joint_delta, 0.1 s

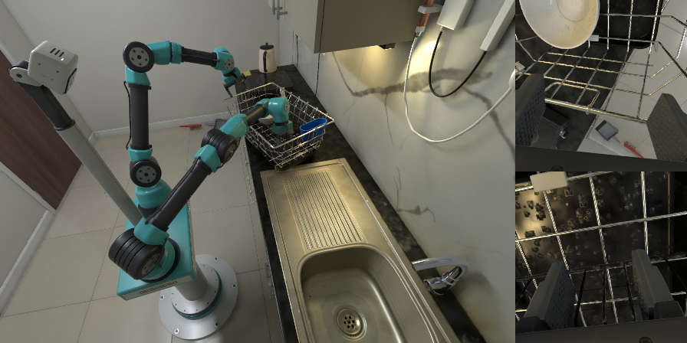R joints -41 79 36 -26 85 -59, 703 235 962, 6 -20 -98, -96 -27 -1, 54. L joints 15 11 96 -19 50 85, 551 538 1142, 32 3 -95, -94 -6 -33, 94. Camera 365 -696 1737, 13 70 -70, 96 -27 -8

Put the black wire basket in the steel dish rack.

R500499501501498500506
